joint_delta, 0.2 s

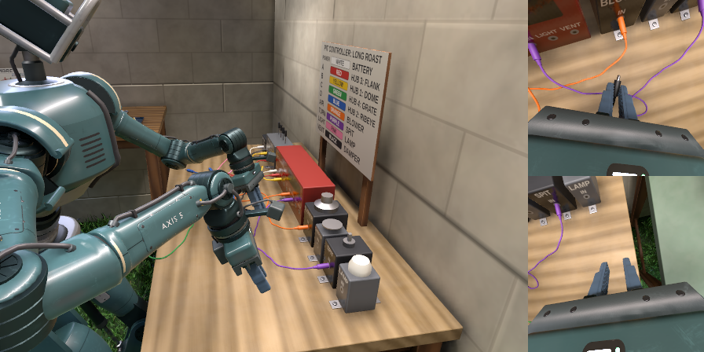R joints 70 73 -74 123 65 -75 51, 449 -301 138, 41 1 -91, 2 -100 0, 26. L joints 46 22 -49 101 42 -93 24, 510 65 84, 34 -20 -92, -50 -86 0, 11. Torso joints 403. Base. Camera 355 -827 579, 17 90 -40, 98 -18 1

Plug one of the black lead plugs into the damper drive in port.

R500501500500500501499500 L528399470423413480617489 B500500500
